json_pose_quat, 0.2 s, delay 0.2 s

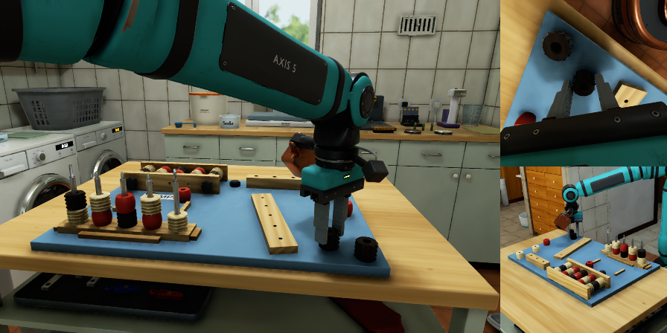R 467 -328 927, 0 0 -100, -67 74 -1, 36. Camera -37 -218 1180, 96 6 -26, 6 -100 0
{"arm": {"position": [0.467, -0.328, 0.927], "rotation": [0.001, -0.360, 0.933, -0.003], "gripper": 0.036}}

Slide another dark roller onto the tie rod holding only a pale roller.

{"arm": {"position": [0.470, -0.303, 0.955], "rotation": [0.001, -0.360, 0.933, 0.000], "gripper": 0.026}}
